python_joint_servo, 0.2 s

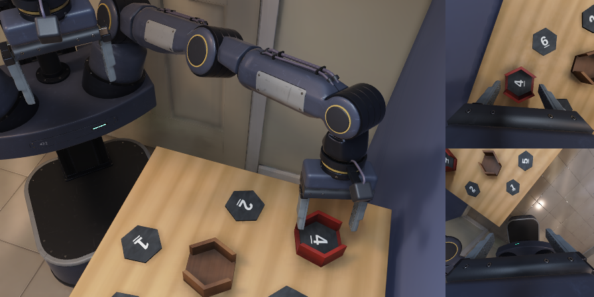R joints -40 36 3 53 -17 105 40, 445 18 304, 0 0 -100, 0 -100 0, 110. L joints 10 71 7 2 -17 92 -42, 720 343 81, 21 -11 -97, -48 -88 0, 81. Torso joints 397. Camera 973 -2 714, -58 31 -76, 45 89 2
right.servo_j([-0.693, 0.621, 0.056, 0.926, -0.299, 1.827, 0.701])
right.gripper.move(0.110)
left.servo_j([0.170, 1.246, 0.117, 0.027, -0.304, 1.612, -0.733])
left.gripper.move(0.081)
torso.move(0.397)

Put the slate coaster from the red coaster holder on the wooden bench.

right.servo_j([-0.692, 0.620, 0.056, 0.932, -0.299, 1.823, 0.701])
left.servo_j([0.170, 1.260, 0.112, 0.005, -0.300, 1.620, -0.737])
torso.move(0.398)
